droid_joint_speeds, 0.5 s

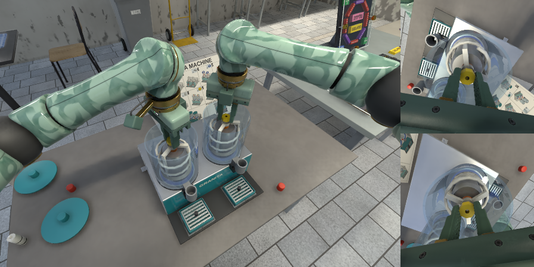R joints 94 17 -87 76 122 -112 -64, 549 -75 280, 1 -1 -100, -35 -94 1, 24. L joints 76 21 -66 101 126 -140 78, 463 75 280, 0 0 -100, 75 66 0, 24. Torso joints 317. Base. Head 0 49. Camera 152 0 657, 66 0 -75, 0 -100 0

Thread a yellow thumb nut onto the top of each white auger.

[0.22, -0.02, -0.37, -0.02, 0.14, 0.32, 1.95, 0.81, -0.02, 0.00, 0.01, 0.01, -0.01, -0.01, -2.08, 0.81, 0.002, 0.000, 0.000, 0.000, 0.00, 0.00]
